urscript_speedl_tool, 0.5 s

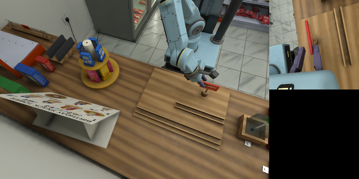R 275 648 371, 61 76 -23, -40 5 -91, 25. Base. Camera 1604, -6 87 48, 100 7 0

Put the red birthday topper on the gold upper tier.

speedl(in_tool([-0.003, -0.006, 0.020, 0.00, 0.00, 0.00]), a=5)
rq_move(166)
set_base([0.000, 0.000, 0.000])
